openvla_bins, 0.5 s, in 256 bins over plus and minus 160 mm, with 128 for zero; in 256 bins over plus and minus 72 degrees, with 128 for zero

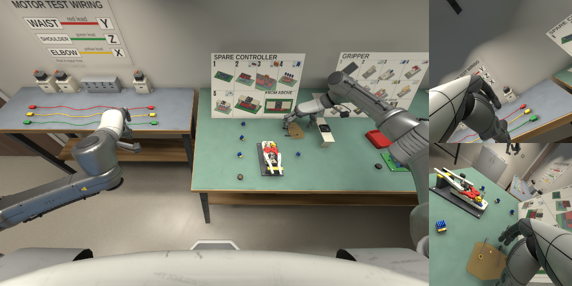R 395 -82 837, 1 57 82, -99 -11 9, 87, tips 10 -1 133, 26 102 135, 7 103 135, -11 44 71. L -307 -63 640, -9 9 99, 15 98 -8, 12, tips 16 -31 122, 18 -72 123, 6 -47 80, -11 -44 71. Base. Head 0 55. Camera 1531, 0 -57 -82

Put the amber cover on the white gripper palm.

127 145 136 128 129 128 214 128 128 128 128 128 128 128 128 128 128 128 128 128 128 128 128 128 128 29 128 128 128 128 128 128 128 128 128 128 128 128 128 128 128 128 128
